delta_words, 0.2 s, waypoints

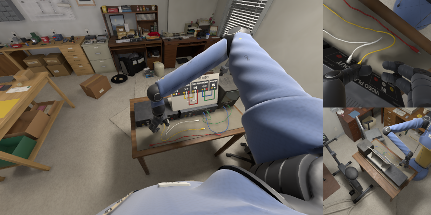R -20 708 440, 0 99 17, -72 11 -68, 22, tips 0 -23 158, 15 22 160, -15 22 160. Base. Camera 810, 0 75 66, 100 0 0

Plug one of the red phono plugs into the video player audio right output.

R left 19 down 1 near 32 tipnear 2 ccw 14 tipleft 1 open 1t500500500i500500500m500500500 B500500500
